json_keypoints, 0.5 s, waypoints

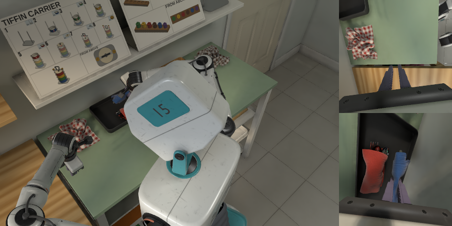R 619 -428 864, 49 -30 -82, 82 -18 55, 13. L 526 84 902, 25 -7 -97, -93 27 -26, 18. Base. Camera -133 433 1942, 34 -58 -74, -86 -51 0
{"right": {"points": [561.0, -391.5, 962.7, 605.9, -424.8, 855.3, 632.6, -430.7, 873.2]}, "left": {"points": [495.6, 92.3, 1017.4, 507.8, 88.8, 896.6, 543.4, 78.6, 906.5]}, "base": [0.0, 0.0, 0.000]}

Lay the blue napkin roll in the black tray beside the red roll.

{"right": {"points": [570.9, -393.1, 950.9, 607.0, -424.1, 839.8, 632.6, -430.5, 853.9]}, "left": {"points": [495.5, 92.4, 1017.5, 507.7, 88.8, 896.6, 543.3, 78.6, 906.6]}}
